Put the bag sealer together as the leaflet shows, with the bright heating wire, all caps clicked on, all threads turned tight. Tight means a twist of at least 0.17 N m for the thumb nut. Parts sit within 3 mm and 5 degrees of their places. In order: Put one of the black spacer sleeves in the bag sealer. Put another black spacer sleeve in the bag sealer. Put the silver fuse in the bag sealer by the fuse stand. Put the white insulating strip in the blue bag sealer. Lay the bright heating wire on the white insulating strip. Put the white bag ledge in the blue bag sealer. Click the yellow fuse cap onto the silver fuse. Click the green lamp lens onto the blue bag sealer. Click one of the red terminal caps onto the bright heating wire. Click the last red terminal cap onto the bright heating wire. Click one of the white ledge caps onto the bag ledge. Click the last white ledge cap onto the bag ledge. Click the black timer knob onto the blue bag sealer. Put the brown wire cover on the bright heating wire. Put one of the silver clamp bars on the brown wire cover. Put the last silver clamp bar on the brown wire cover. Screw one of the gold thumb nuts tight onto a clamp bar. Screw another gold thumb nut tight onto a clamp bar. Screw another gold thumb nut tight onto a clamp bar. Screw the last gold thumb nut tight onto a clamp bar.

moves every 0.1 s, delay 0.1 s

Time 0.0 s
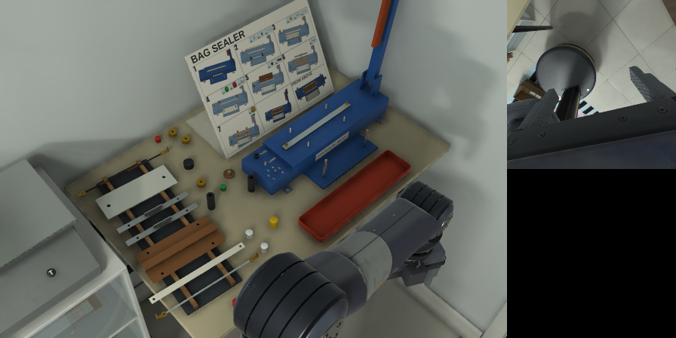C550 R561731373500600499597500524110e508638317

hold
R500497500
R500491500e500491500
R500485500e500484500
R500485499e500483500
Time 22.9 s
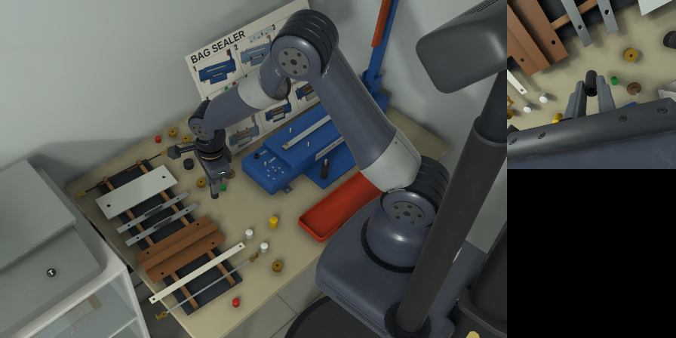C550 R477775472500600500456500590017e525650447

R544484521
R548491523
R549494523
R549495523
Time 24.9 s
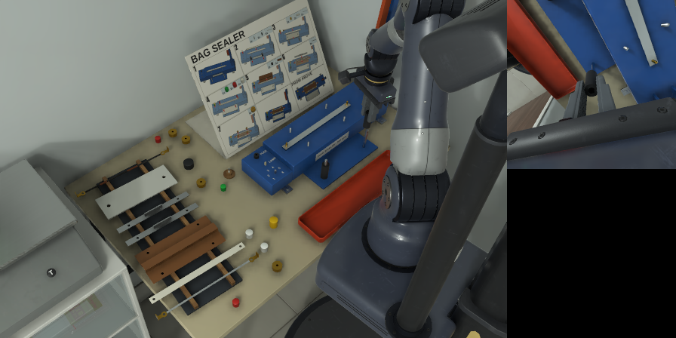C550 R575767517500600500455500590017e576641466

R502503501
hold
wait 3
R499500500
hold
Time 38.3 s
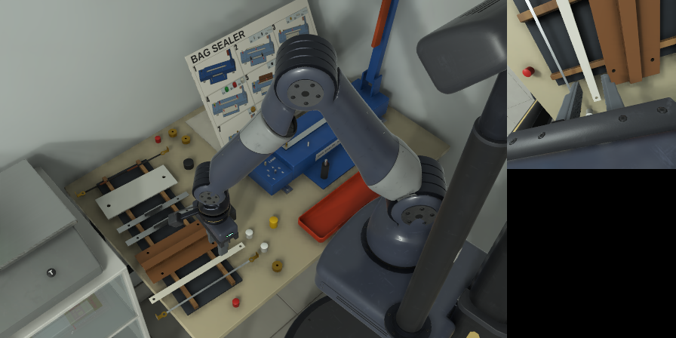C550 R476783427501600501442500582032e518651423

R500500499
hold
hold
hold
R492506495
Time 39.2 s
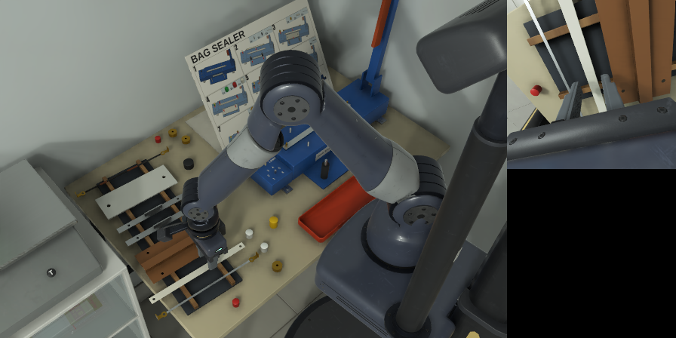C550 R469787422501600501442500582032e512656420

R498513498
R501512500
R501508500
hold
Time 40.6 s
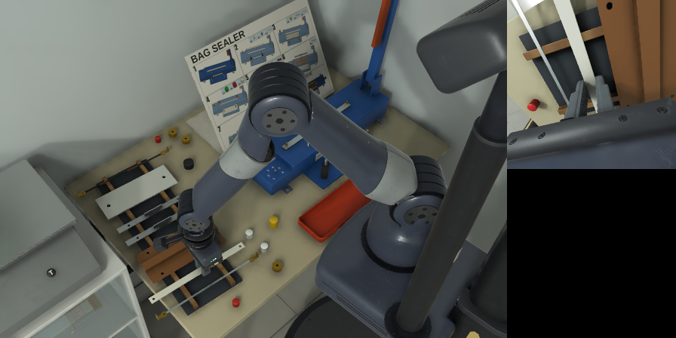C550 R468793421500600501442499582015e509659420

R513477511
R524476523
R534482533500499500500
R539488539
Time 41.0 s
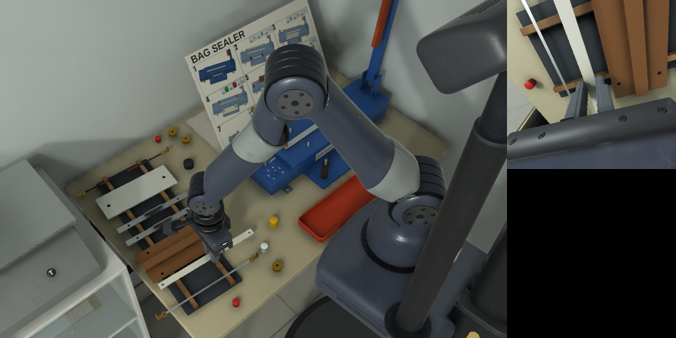C550 R478784430499600500442499581015e518650425

R540491539500499499500
R539492541500499499500
R537493542501498500500
R535493544501498500500
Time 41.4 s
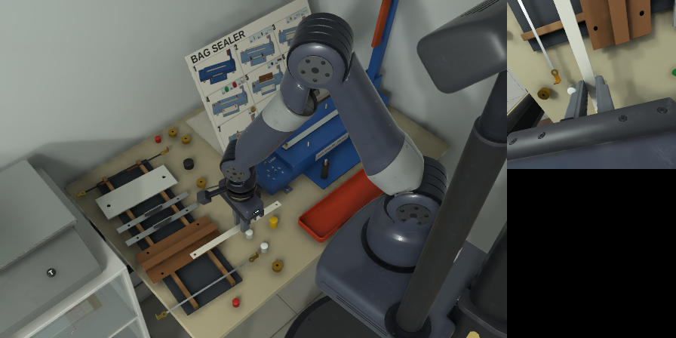C550 R495781447500600500440500580015e528645436

R533493546
R531493548500498499500
R529492548
R528492549501498500500
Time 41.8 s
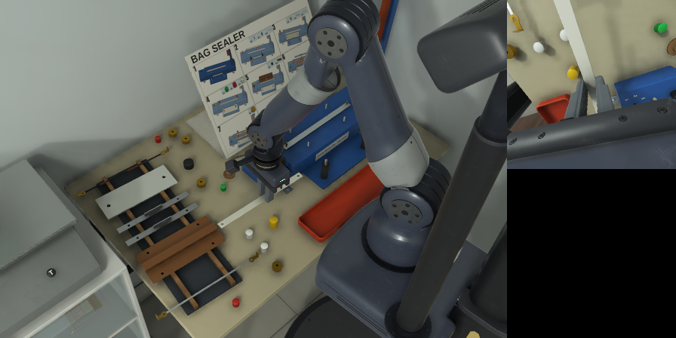C550 R508778467500600499438501579015e538642447

R528492550
R528493550501499500500
R528493549501498499500
R528493549
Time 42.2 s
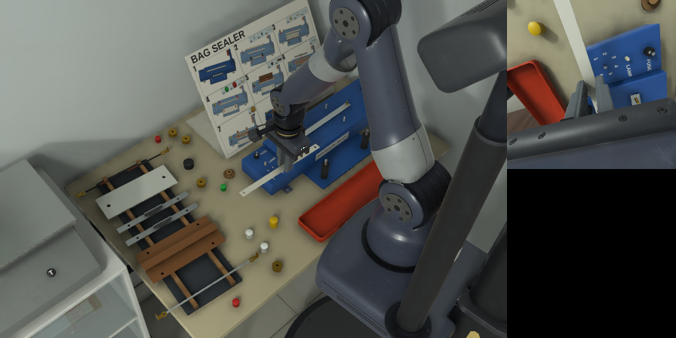C550 R521774488500600500436500577015e547642456

R527493549501498500500
R527493550
R528493550500499500500
R528495549500499499500
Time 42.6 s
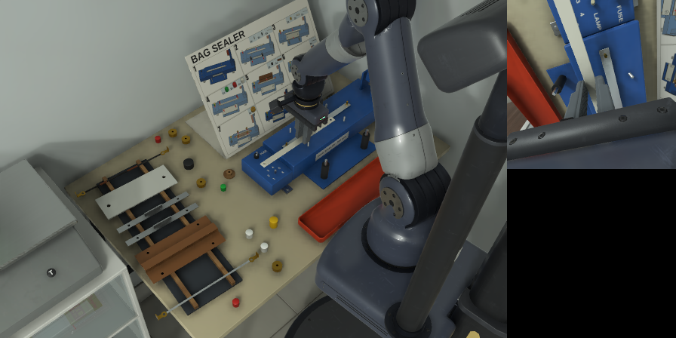C550 R534771510500600499435500576015e555644465

R526499546
R520507534
R511513519
R505509508
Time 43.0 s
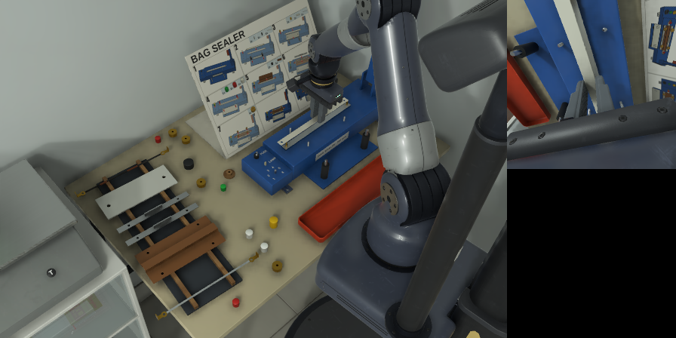C550 R542774524500600499434501575015e558649474

R501503502
R500500499
hold
hold
hold
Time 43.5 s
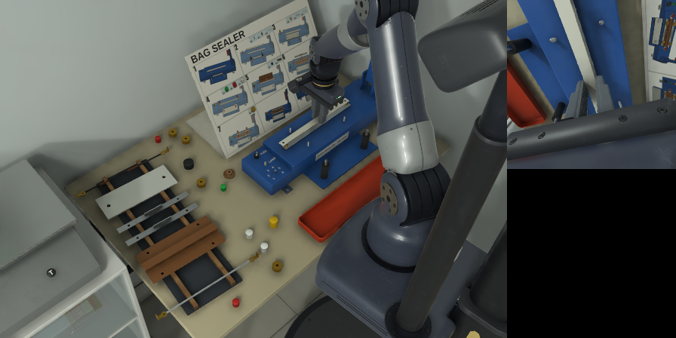C550 R543775525501600500434500575015e558650475

R500499499
R499499499
hold
R500500499
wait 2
R500503500
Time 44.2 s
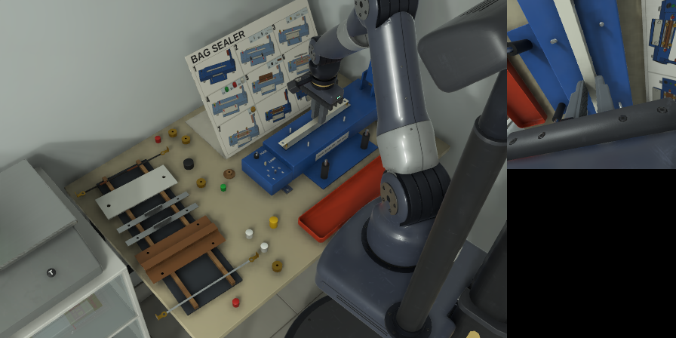C550 R542775525501600500434500575015e558650475

R500506500
R501507500
R501506500501500501500
R500507499
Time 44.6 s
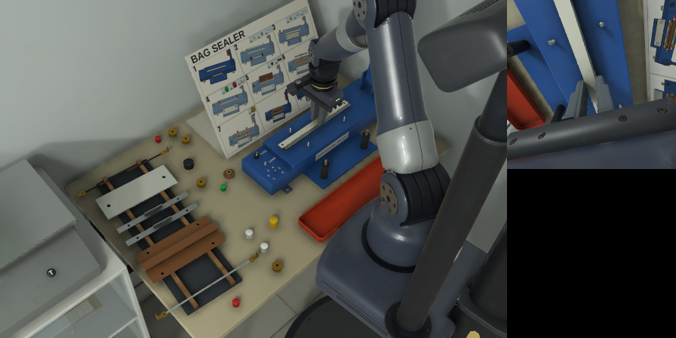C550 R542778525500600500434500575015e558651477

R500509499
R500507499
hold
hold
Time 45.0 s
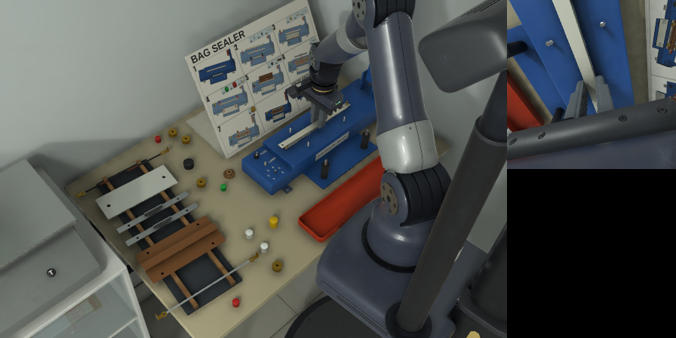C550 R542779525500600501434499575015e558652477

R501503499502499498500
R501502499503499496500
R501501499502500497500
R501501500
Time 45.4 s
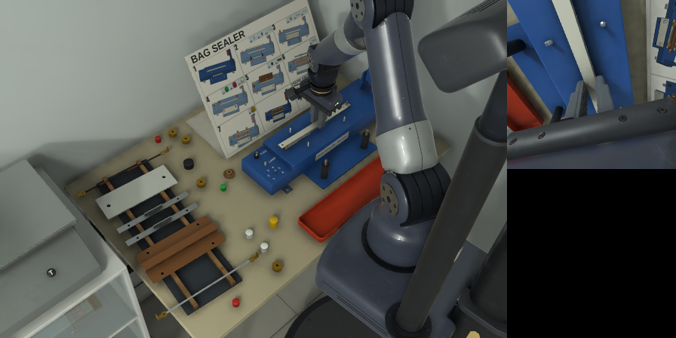C550 R542779525503600503434499575015e557651476

R500501500
hold
R499501499
R499501499500499500500
R500501499
R501501499500500500500
R501502499
R501503499
R501504499
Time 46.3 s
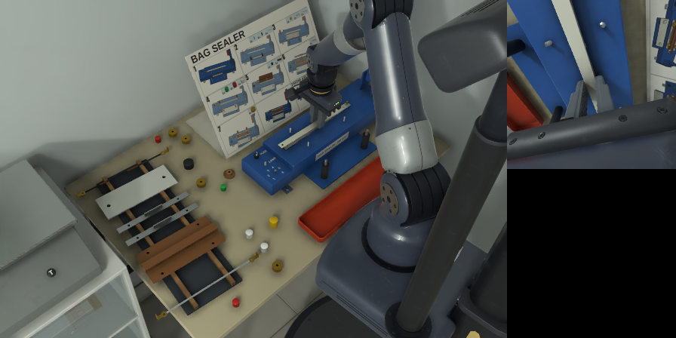C550 R542779525503600504434499575015e556651476

R501505499
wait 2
R501499499
R501494499
R501489500
R500487499
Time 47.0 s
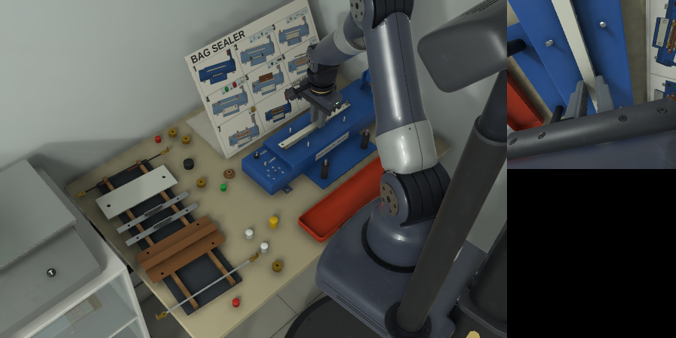C550 R542778525503600503434500575015e557650475

R500491499
hold
hold
R501499500502500497500
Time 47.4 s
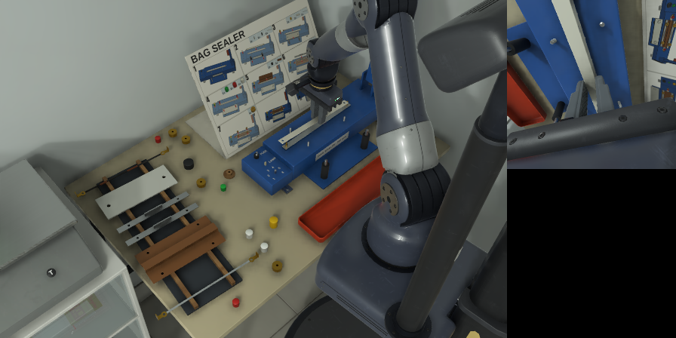C550 R542775525503600503434500575015e557649474

R501499501504500495500
hold
R500499500501499499500
hold
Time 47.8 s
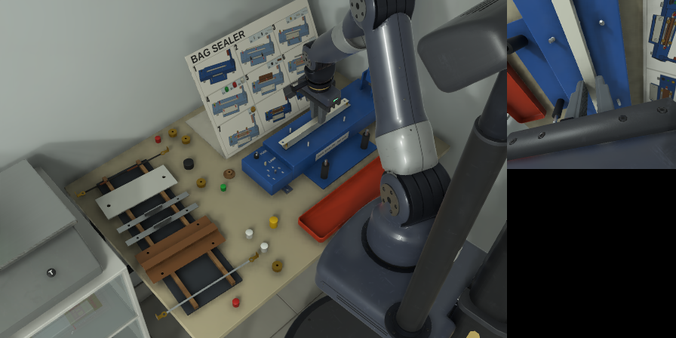C550 R542775525508599507434500575015e556649473

R500500500500500500500
hold
R500503500
R500506499
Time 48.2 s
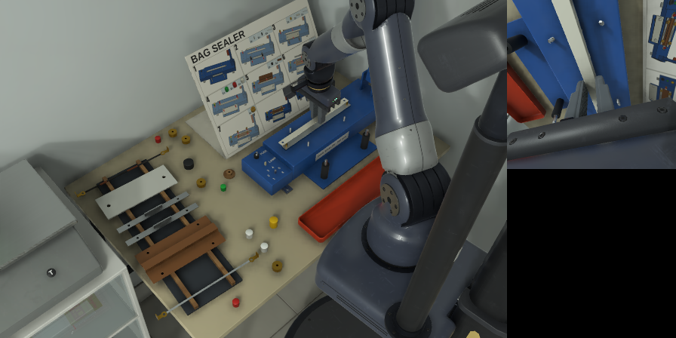C550 R542775525508599507434500575015e556649473

R500507499
R501507499
R501508500
R501509500
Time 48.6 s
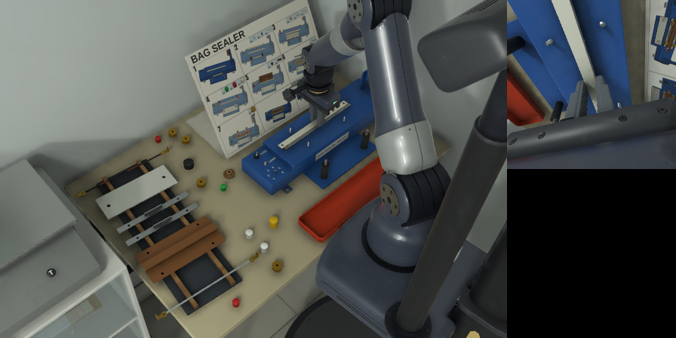C550 R542778525507600506434500575015e555651475

R501507500
hold
hold
R501503499502500498500
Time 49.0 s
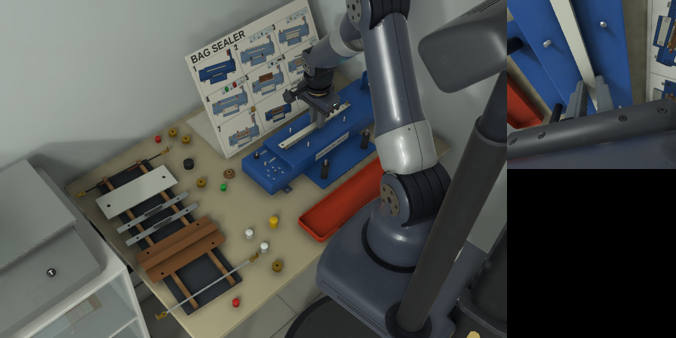C550 R542779525507600507434500575015e555651476

R501502499503500497500
R501501499
R501501500501501499500
hold
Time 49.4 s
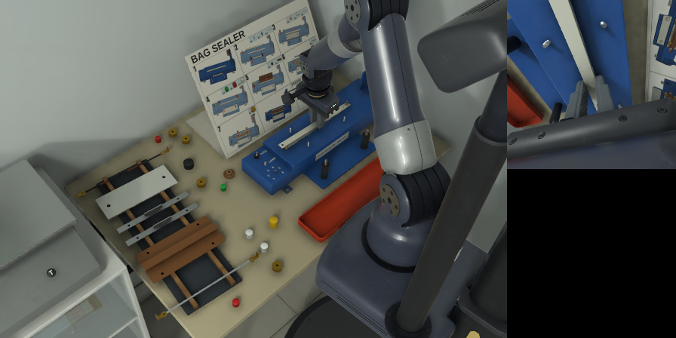C550 R542779525510599509434500575015e554651475

R500501500500499499500
hold
R500501499500499500500
hold
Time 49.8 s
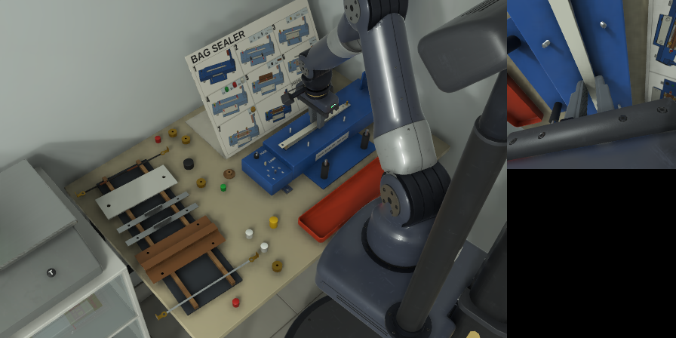C550 R542779525510599509433500575015e554651475

R501501498500500500500
R501502499
R501503499
hold
R501504499
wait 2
R501499499
R501493499
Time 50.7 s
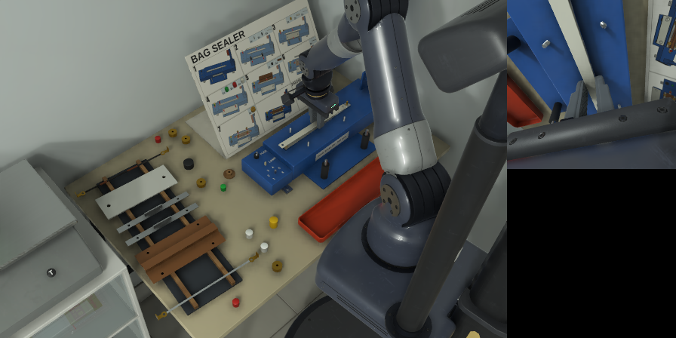C550 R542779525510599509433500575015e554651475

R500488499
R500487499
R501492500
R501497500
